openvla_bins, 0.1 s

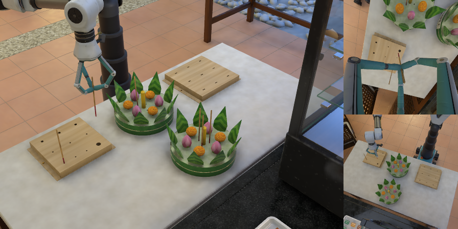R -256 -63 1412, 2 82 58, 55 47 -69, 0, tips 0 -5 166, 7 3 167, -5 3 167. Base. Camera 1056, -1 -78 -62

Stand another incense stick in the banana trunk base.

141 119 138 128 134 132 0 128 128 128 128 129 128 128 128 128 128 128 128
